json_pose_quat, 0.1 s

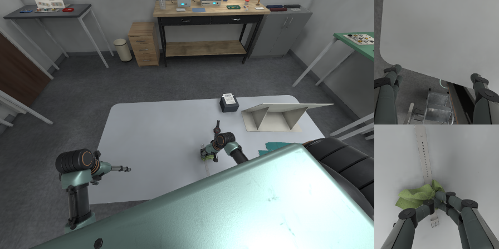R 334 -225 31, 10 33 -94, 26 90 34, 0, tips 0 -1 145, 12 6 145, -12 7 148. L 353 276 184, 0 0 -100, 0 -100 0, 126, tips 0 75 145, 12 -74 147, -12 -74 147. Base. Head -20 57. Camera 117 -23 824, 51 -19 -84, -34 -94 0
{"right": {"position": [0.334, -0.225, 0.031], "rotation": [0.027, 0.140, 0.975, 0.173], "gripper": 0.000, "thumb": [0.000, -0.001, 0.145], "index": [0.012, 0.006, 0.145], "middle": [-0.012, 0.007, 0.148]}, "left": {"position": [0.353, 0.276, 0.184], "rotation": [0.001, 1.000, 0.000, -0.001], "gripper": 0.126, "thumb": [0.000, 0.075, 0.145], "index": [0.012, -0.074, 0.147], "middle": [-0.012, -0.074, 0.147]}, "base": [0.000, 0.000, 0.000], "head": [-0.349, 1.001]}

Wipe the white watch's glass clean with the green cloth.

{"right": {"position": [0.329, -0.231, 0.030], "rotation": [0.024, 0.140, 0.975, 0.172], "thumb": [0.000, 0.030, 0.121], "index": [0.012, -0.016, 0.133], "middle": [-0.012, -0.022, 0.130]}, "left": {"position": [0.353, 0.275, 0.184]}}
